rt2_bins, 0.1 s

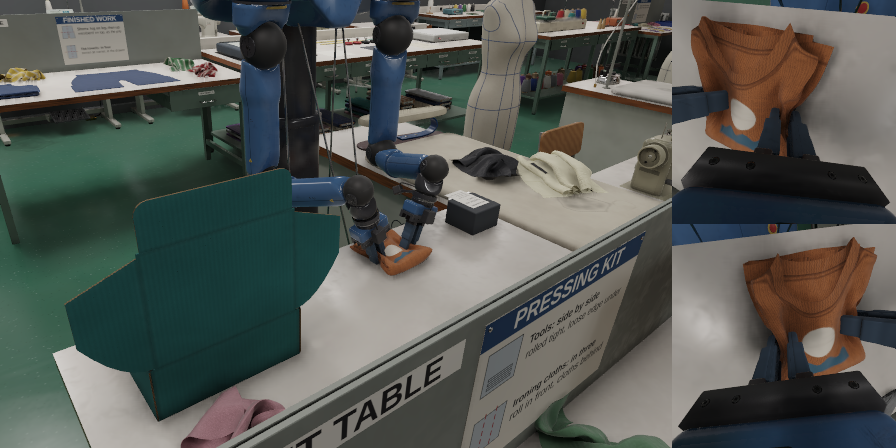R 367 -55 18, 1 34 -94, 0 94 34, 15. L 367 58 18, 2 -35 -94, 2 94 -35, 15. Base. Camera 1221 -876 724, -70 55 -46, 61 79 3

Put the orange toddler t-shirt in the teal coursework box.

0 128 129 128 128 128 128 234 129 127 127 128 128 128 236 128 128 128
